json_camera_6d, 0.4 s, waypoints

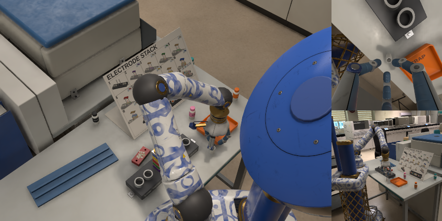R 185 123 1438, 0 65 76, 40 -69 60, 29, tips 0 -23 146, 20 11 146, -19 12 146. Base. Camera 2111, 0 -64 -77
{"arm": {"position": [0.185, 0.123, 1.438], "rotation": [-0.917, -0.303, 0.260, 0.400, -0.693, 0.600], "gripper": 0.029, "thumb": [0.000, -0.023, 0.146], "index": [0.020, 0.011, 0.146], "middle": [-0.019, 0.012, 0.146]}, "base": [0.000, 0.000, 0.000]}

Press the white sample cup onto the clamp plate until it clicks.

{"arm": {"position": [0.185, 0.126, 1.440], "rotation": [-0.917, -0.306, 0.258, 0.400, -0.698, 0.594], "gripper": 0.030, "thumb": [0.000, -0.023, 0.146], "index": [0.020, 0.011, 0.146], "middle": [-0.020, 0.012, 0.147]}, "base": [0.000, 0.000, 0.000]}
